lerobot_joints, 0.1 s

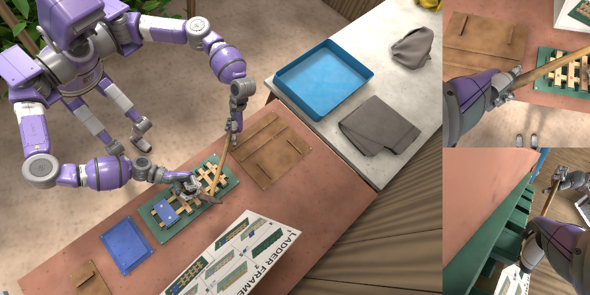R joints 118 35 -105 91 -25 -36 32, 741 -72 859, 96 -22 -15, 23 97 4, 0, tips 17 40 106, 20 51 108, 6 45 65, -10 42 58. L joints 135 36 -102 59 114 -79 53, 633 183 874, -45 -55 -70, -71 -25 65, 0, tips 64 -97 79, 22 -39 63, 6 -41 53, -12 -40 47. Torso joints 271. Base. Camera 902 -226 1770, -23 37 -90, 75 65 8
{"right_j1.pos": 118.4, "right_j2.pos": 34.6, "right_j3.pos": -104.8, "right_j4.pos": 90.6, "right_j5.pos": -24.7, "right_j6.pos": -35.7, "right_j7.pos": 32.2, "right_grip.pos": 0, "right_thumb_x.pos": 17.4, "right_thumb_y.pos": 39.7, "right_thumb_z.pos": 105.8, "right_index_x.pos": 19.8, "right_index_y.pos": 50.7, "right_index_z.pos": 107.7, "right_middle_x.pos": 6.5, "right_middle_y.pos": 44.6, "right_middle_z.pos": 64.9, "right_ring_x.pos": -10.1, "right_ring_y.pos": 42.3, "right_ring_z.pos": 57.6, "left_j1.pos": 135.4, "left_j2.pos": 36.4, "left_j3.pos": -101.7, "left_j4.pos": 58.8, "left_j5.pos": 114.0, "left_j6.pos": -78.7, "left_j7.pos": 53.3, "left_grip.pos": 0, "left_thumb_x.pos": 64.2, "left_thumb_y.pos": -96.5, "left_thumb_z.pos": 78.6, "left_index_x.pos": 22.3, "left_index_y.pos": -38.7, "left_index_z.pos": 63.4, "left_middle_x.pos": 5.7, "left_middle_y.pos": -41.3, "left_middle_z.pos": 52.5, "left_ring_x.pos": -11.9, "left_ring_y.pos": -40.4, "left_ring_z.pos": 47.0, "t1.pos": 270.9, "forward.pos": 0.0, "left.pos": 0.0, "turn_left.pos": 0.0}

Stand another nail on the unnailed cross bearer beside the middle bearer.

{"right_j1.pos": 117.6, "right_j2.pos": 34.5, "right_j3.pos": -104.5, "right_j4.pos": 90.2, "right_j5.pos": -25.7, "right_j6.pos": -35.6, "right_j7.pos": 32.6, "right_grip.pos": 0, "right_thumb_x.pos": 18.5, "right_thumb_y.pos": 42.6, "right_thumb_z.pos": 104.8, "right_index_x.pos": 20.4, "right_index_y.pos": 47.1, "right_index_z.pos": 105.5, "right_middle_x.pos": 6.5, "right_middle_y.pos": 44.6, "right_middle_z.pos": 65.1, "right_ring_x.pos": -10.1, "right_ring_y.pos": 41.8, "right_ring_z.pos": 58.0, "left_j1.pos": 135.2, "left_j2.pos": 37.1, "left_j3.pos": -101.3, "left_j4.pos": 59.4, "left_j5.pos": 114.3, "left_j6.pos": -77.9, "left_j7.pos": 53.0, "left_grip.pos": 0, "left_thumb_x.pos": 63.9, "left_thumb_y.pos": -95.9, "left_thumb_z.pos": 79.3, "left_index_x.pos": 22.4, "left_index_y.pos": -39.3, "left_index_z.pos": 58.5, "left_middle_x.pos": 5.1, "left_middle_y.pos": -44.7, "left_middle_z.pos": 52.2, "left_ring_x.pos": -12.2, "left_ring_y.pos": -42.1, "left_ring_z.pos": 46.3, "t1.pos": 271.0, "forward.pos": -0.1, "left.pos": -0.1, "turn_left.pos": 0.0}
